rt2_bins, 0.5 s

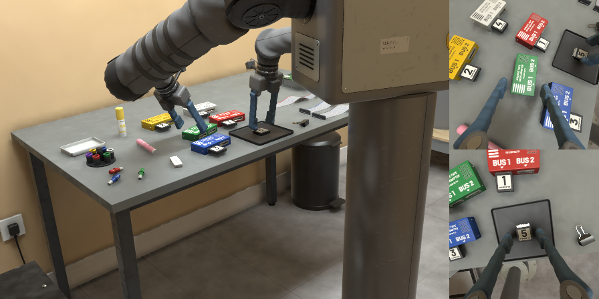R 643 50 762, 16 8 -98, 43 -90 0, 55. L 684 267 768, 35 -40 -85, -75 -66 0, 78. Camera -797 491 1284, 91 -20 -37, -24 -97 -6

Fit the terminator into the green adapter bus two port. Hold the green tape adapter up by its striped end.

0 128 128 117 128 128 128 142 129 128 114 128 128 128 95
